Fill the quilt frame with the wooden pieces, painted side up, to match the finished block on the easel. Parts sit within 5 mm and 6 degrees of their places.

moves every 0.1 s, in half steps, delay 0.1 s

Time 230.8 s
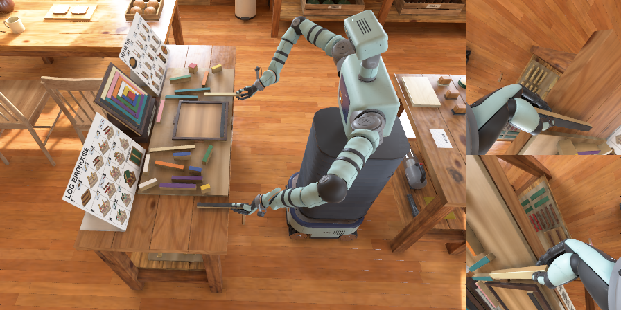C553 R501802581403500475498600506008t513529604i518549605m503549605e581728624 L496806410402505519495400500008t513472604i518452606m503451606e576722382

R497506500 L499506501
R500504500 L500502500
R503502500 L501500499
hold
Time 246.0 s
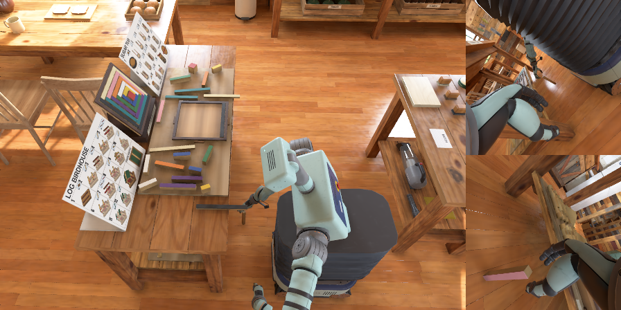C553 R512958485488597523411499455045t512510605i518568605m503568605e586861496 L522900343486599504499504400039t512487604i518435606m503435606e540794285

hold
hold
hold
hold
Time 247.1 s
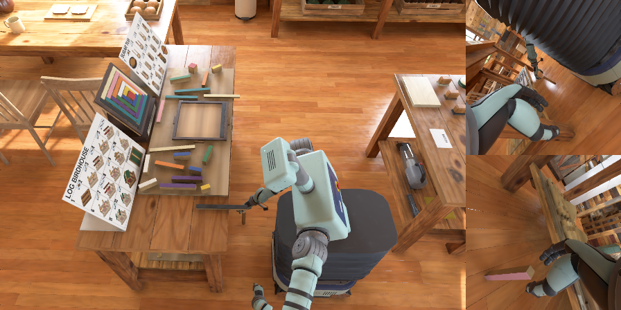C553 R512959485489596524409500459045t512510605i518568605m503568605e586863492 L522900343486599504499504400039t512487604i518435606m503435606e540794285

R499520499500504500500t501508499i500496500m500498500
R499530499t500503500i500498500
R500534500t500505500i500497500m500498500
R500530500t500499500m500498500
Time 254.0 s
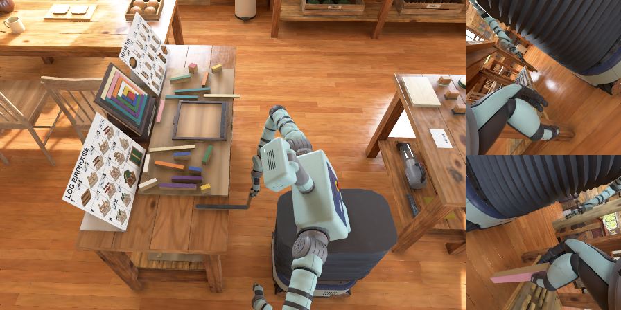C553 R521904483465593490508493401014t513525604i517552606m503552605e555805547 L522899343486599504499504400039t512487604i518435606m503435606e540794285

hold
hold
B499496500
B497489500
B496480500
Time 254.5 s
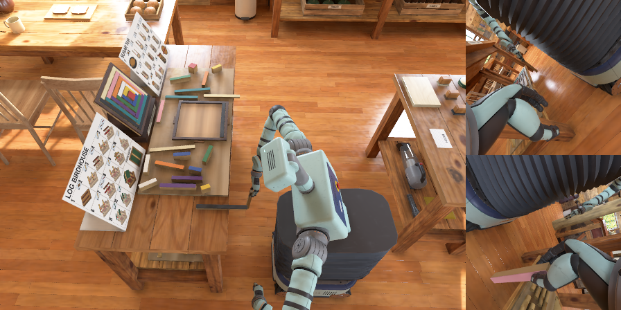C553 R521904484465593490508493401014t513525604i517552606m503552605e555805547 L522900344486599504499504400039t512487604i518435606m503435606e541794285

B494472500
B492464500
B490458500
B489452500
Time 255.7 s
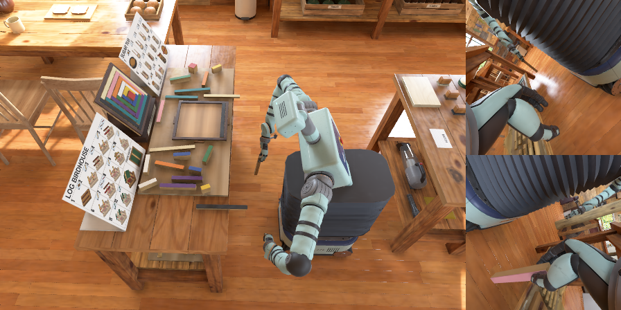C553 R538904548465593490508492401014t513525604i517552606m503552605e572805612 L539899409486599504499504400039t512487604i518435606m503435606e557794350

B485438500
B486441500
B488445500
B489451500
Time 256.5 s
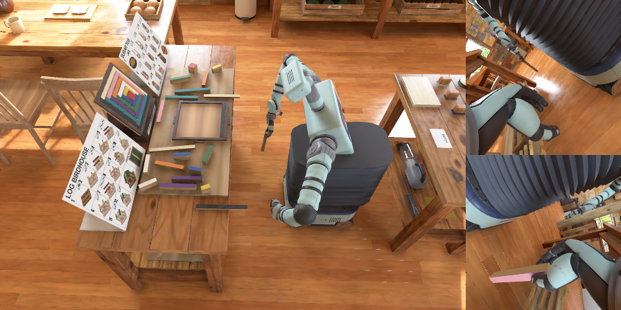C553 R550904596465593490508492401014t512525604i518551605m503552605e584805659 L551899456486599504499504400039t512487604i518435606m503435606e569794397

B497487500
hold
hold
hold
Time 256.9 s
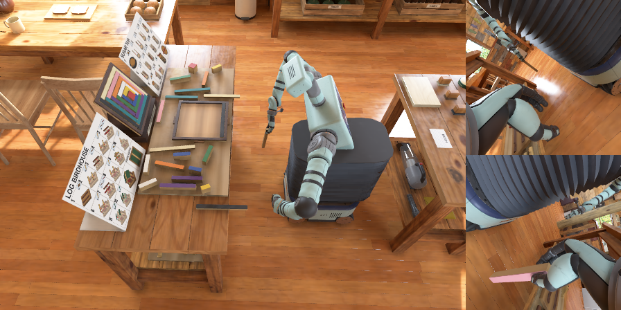C553 R552904602465593490508492401014t512525604i518551605m503552605e585805665 L552899462486599504499503400039t512487604i518435606m503435606e571794403

hold
hold
R501496501 L501496501
R500488500e499494499 L500490500e499494501
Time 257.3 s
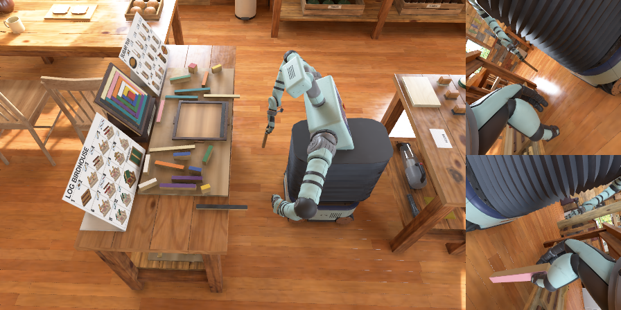C553 R551904602465593490508492401014t512525604i518551605m503552605e585805665 L552899462486599504499504400039t512487604i518435606m503435606e570794403

R499476499e501482496 L500478500e503482503
R500464500500500503500e503470494 L500464500500500503500e504470504
R501456501e504462493 L501456499e505460507
R500450500e504456493 L501450499e503454508
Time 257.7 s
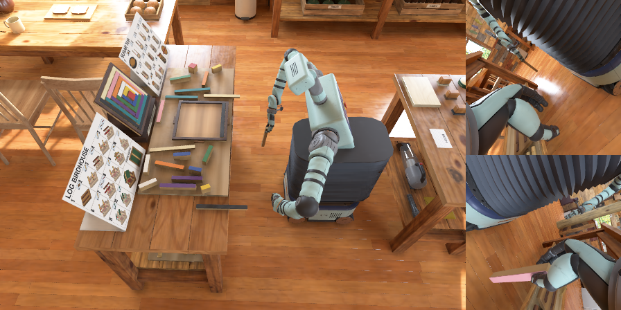C553 R551900602464593490508492401014t512525604i518551605m503552605e586801664 L552895462485599504499504400039t512487604i518435606m503435606e572789403

R500446500e504450493 L500446500e503450508
R503450500500500500500e502452491 L500450500e503454508
R501454499e502456491 L501454501e503458508
R500458500e502460491 L503458500e503460508
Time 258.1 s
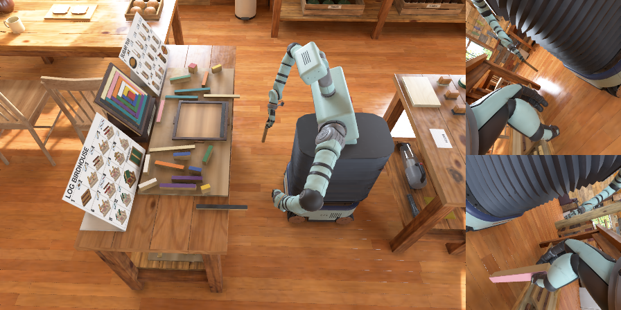C553 R551888602464593490508492401014t512525604i518551605m503552605e588790663 L551884462484599504498504400039t512487604i518435606m503435606e574778404

R501462501e502462491 L501462501e503464508
R503458500e502460491 L500460500e503462508
R503460500e504462490 L501460499e503462508
R501458499e504462490 L503458500e505462510
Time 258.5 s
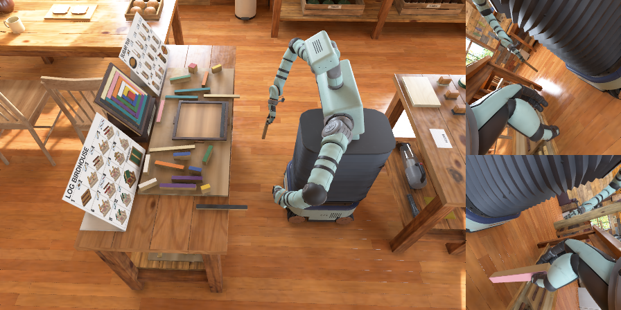C553 R551880602464593490508492401014t512525604i518551605m503552605e590781662 L551875462485599504499504400039t512487604i518435606m503435606e575769406

R503458500e504460490 L503458500e505460510
R503458500e504460490 L503458500e503460511
R500458500e504460490 L501458501e505460510
R503460500e504462490 L501460501e505464510
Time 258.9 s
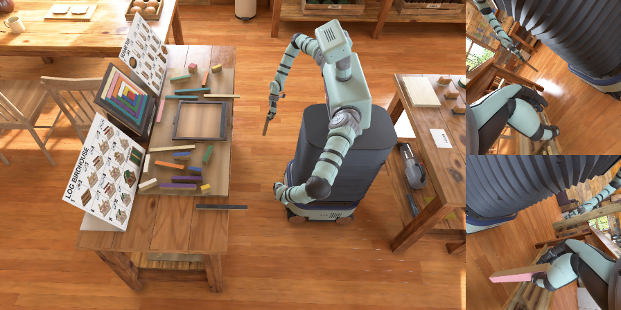C553 R551871601464593490508492401014t512525604i518551605m503552605e591772660 L552866462485599504499504400039t512487604i518435606m503435606e577760407

R503460500e504462490 L501460499e505462510
R503460500e504462490 L503460500e505462510
R503460500e504462490 L503460500e505464510
R503458500501500499500e504462490 L503460500e505464510
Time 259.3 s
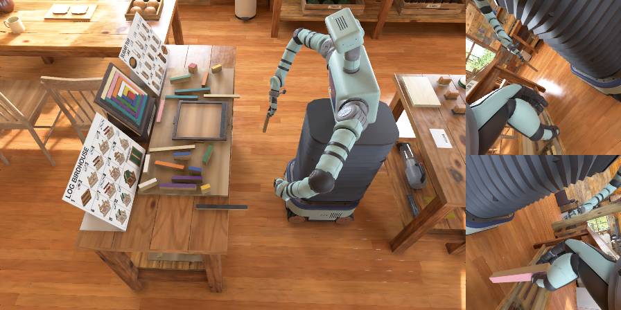C553 R551862602464593490508492401014t512525604i518551605m503552605e593763658 L552857462485599504498504400039t512487604i518435606m503435606e579751409

R503462500e504464490 L503462500e505466510
R503472500e504474487 L503472500e505474513
R503482500e504484490 L503482500500500497500e503486508
R503492500499500499500t503518494e501496493 L501492501e502496504
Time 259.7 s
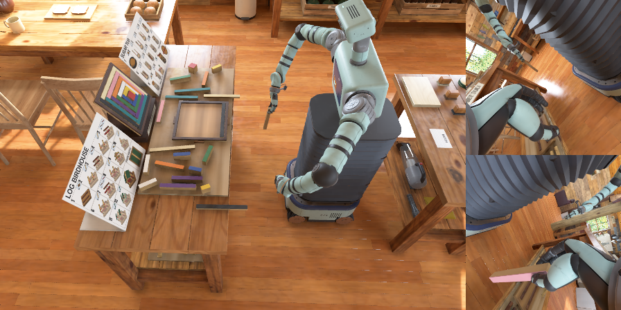C553 R551855602464593490508493401014t512525604i518551605m503552605e594755656 L552850461485599504498504400039t512487604i518435606m503435606e580744411

R501498501 Le499502501
R500496500
hold
L503494500
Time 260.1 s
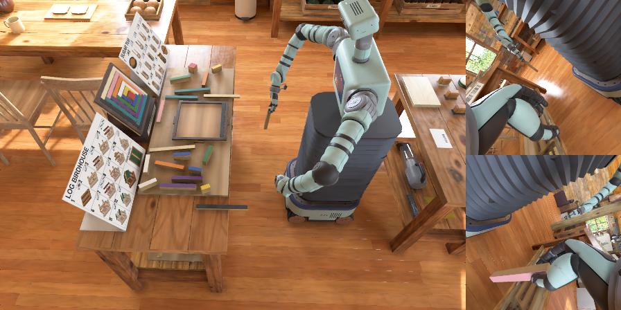C553 R551855601465593490508492401014t513525604i518551605m503552605e595755655 L552850462486599504499504400039t512487604i518435606m503435606e581744412

R501494501501500501500
R499490504504500504500
R496484510507500507500
R494478519510500509500
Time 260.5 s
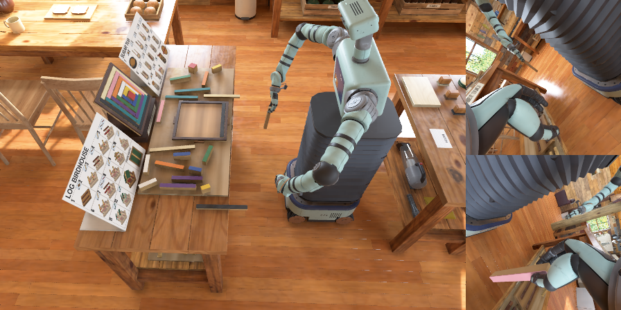C553 R551854602464593491508494401014t513525604i518551605m503552605e595754655 L552850462486599504499504400039t512487604i518435606m503435606e581743411

R491472524513500512500
R489468530516500515500
R489464533519500518500
R489458533521498519500
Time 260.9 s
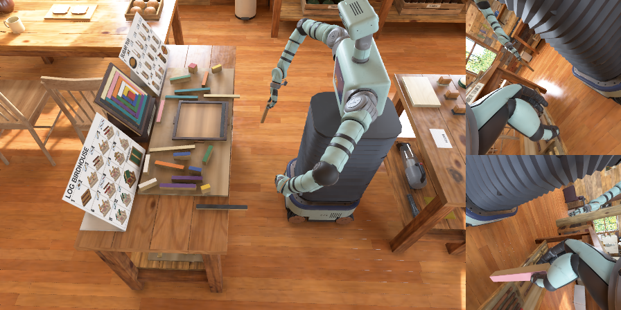C553 R549849608456590501508505400014t513525604i518551605m503552605e596748658 L552850462486599504498504400039t512487604i518435606m503435606e581743411

R490456534521498519500
R493456537521500516500
R498454538521502516500
R499450537522500517500
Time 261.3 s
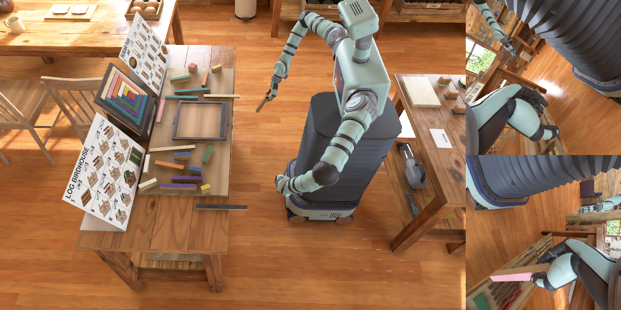C553 R546840616444582514507522403014t513525604i518551605m503552605e598738661 L552850462486599504498504400039t512487604i518435606m503435606e581743411

R500446538522500517500
R502444540521500516500t501518494
R502442540522500515500
R502438537522498515500
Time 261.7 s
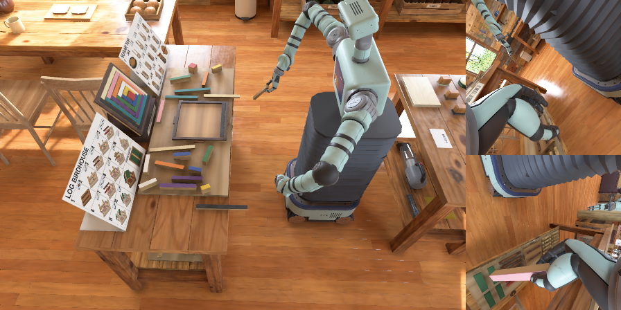C553 R546828625435571527503538408014t513525604i518551605m503552605e602727664 L552850462486599504498504400039t512487604i518435606m503435606e581743411

R500436535522498517500
R502436534522498517500
R500434533522496517500
R497434530523494516500
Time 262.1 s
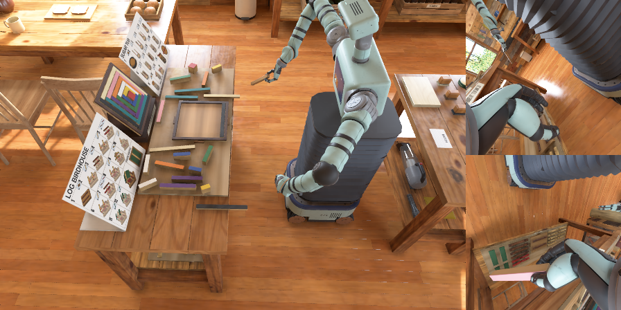C553 R546814633427557537499554416014t513525604i518551605m503552605e609717665 L552850462486599504498504400039t512487604i518435606m503435606e581743411

R494436527522494515500
R491436522521492516500
R488436519522492517500
R484440515522490517500
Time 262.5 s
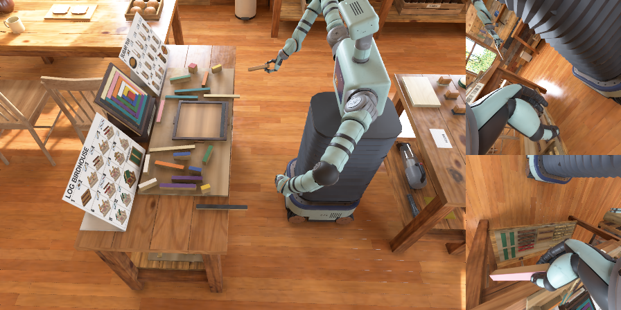C553 R544800640419541541496567426014t513525604i518551605m503552605e618709665 L552850462486599504498504400039t512487604i518435606m503435606e581743411

R481444509522488517500
R478448504523486516500
R473452500522486515500
R469458493522484515500
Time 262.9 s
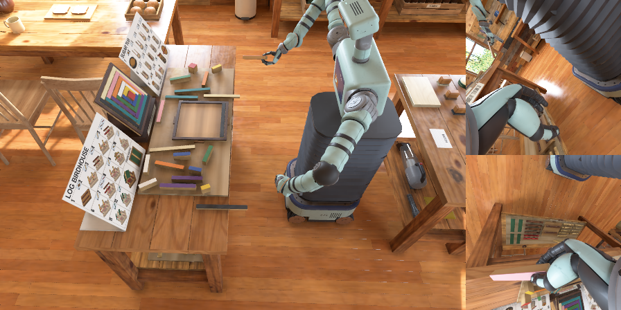C553 R539787642411524539493578438014t513525604i518551605m503552605e623705664 L552850462486599504498504400039t512487604i518435606m503435606e581743412

R467464489522484515500
R467472483522482512500
R464478478522482512500
R463486475520482510500
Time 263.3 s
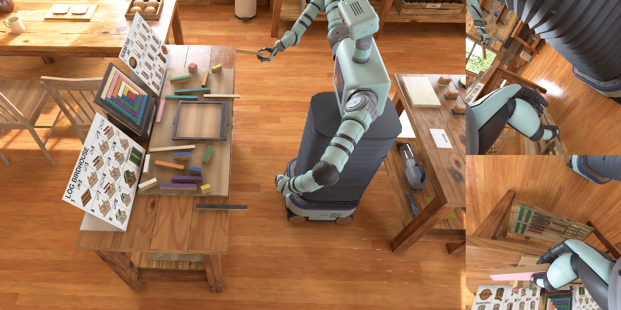C553 R531779640405509530493587451014t513525604i518551605m503552605e621706664 L552850462486599504498504400039t512487604i518435606m503435606e581743412

R462492471522480509500
R462498468523480507500
R463506464523480505500e450518495
R464514459521478503500e443516491
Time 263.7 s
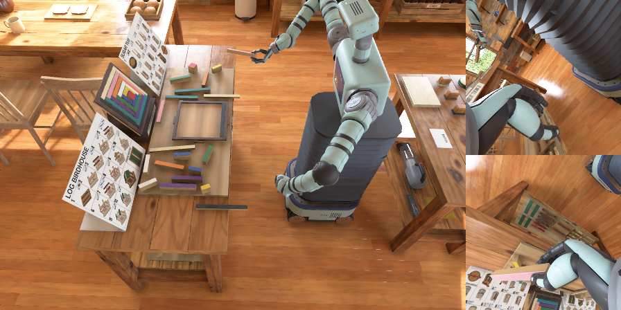C553 R522778633401499517493594466014t513525604i518551605m503552605e612709664 L552850462486599504498504400039t512487604i518435606m503435606e581743412

R465518458521478503500
R467524456521480500500t500518494m500494497
R469532453521480498500
R471534452521478498500
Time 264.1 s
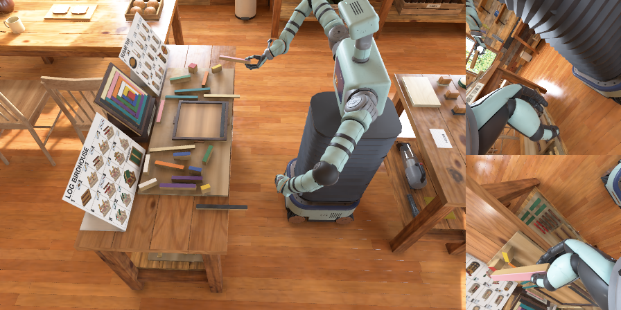C553 R514783623400496500496598481014t513525604i518551605m503552605e600713662 L552850462486599504499504400039t512487604i518435606m503435606e581743412

R472536453518478498500
R477534457517480496500
R481528464515484498500
R487522472510488498500
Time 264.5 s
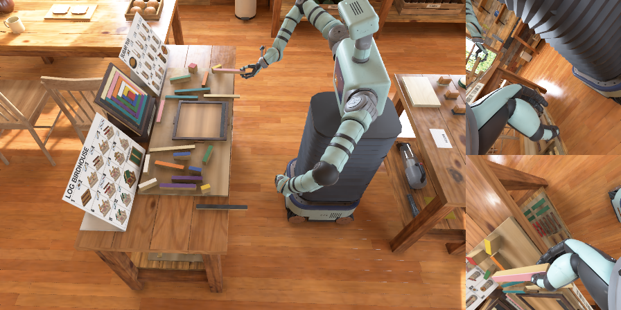C553 R507791612401500483501600495014t512525604i518551605m502552605e588719657 L552850462486599504498504400039t512487604i518435606m503435606e581743412

R492514482507492498500
R497504492
hold
R503498500500500500500
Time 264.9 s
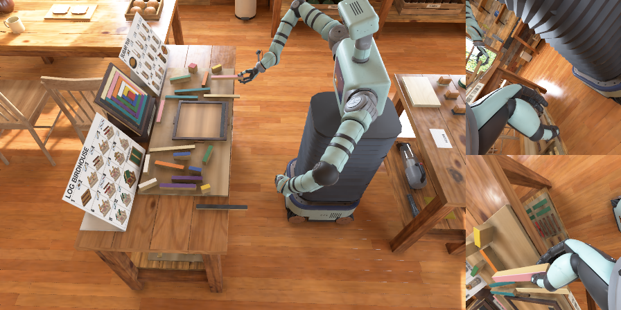C553 R504795608403502477502600501014t512525604i518551605m502552605e583721654 L552850462486599504498504400039t512487604i518435606m503435606e581743411

hold
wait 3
R503496503
hold
R504498501
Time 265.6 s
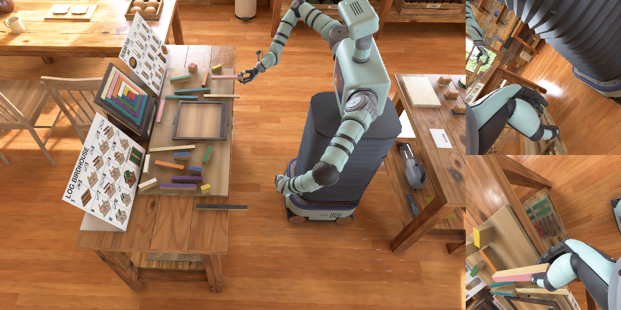C553 R504795608403502477502600501014t512525604i518551605m502552605e583721654 L552850462486599504498504400039t512487604i518435606m503435606e581743411

hold
hold
R499504501501502501500
R494512500504504504500
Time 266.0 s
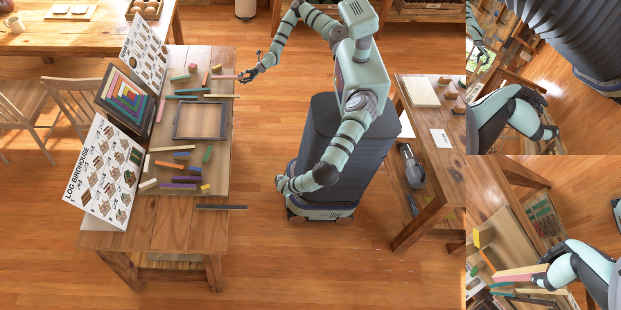C553 R505796608403502477502600502014t512525604i518551605m502552605e583721655 L552850462486599504498504400039t512487604i518435606m503435606e581743411

R492520500
R490524499
R492522500
R494518500
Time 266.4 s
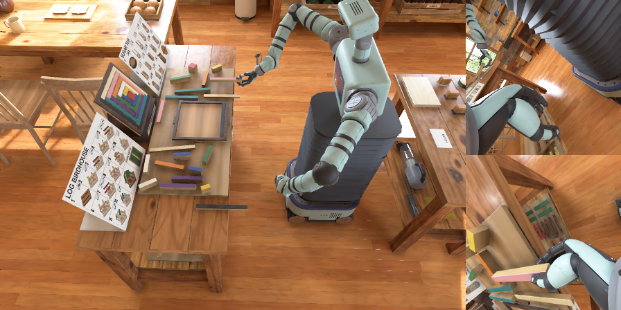C553 R502801608402501478500600503014t512525604i518551605m502552605e580725653 L552850462486599504498504400039t512487604i518435606m503435606e581743412

R497512500
R500508500
R500506500
R500504500
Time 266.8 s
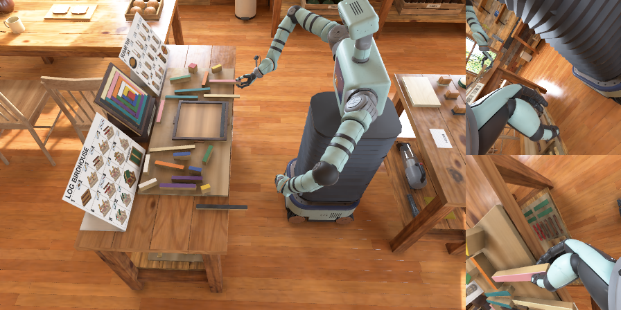C553 R501804608402501478500600503014t512525604i518551605m502552605e579728652 L552850462486599504498504400039t512487604i518435606m503435606e581743411

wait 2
R503496500
hold
Rt502514496i500490496m501496498
Rt500505499i500497499m500499500
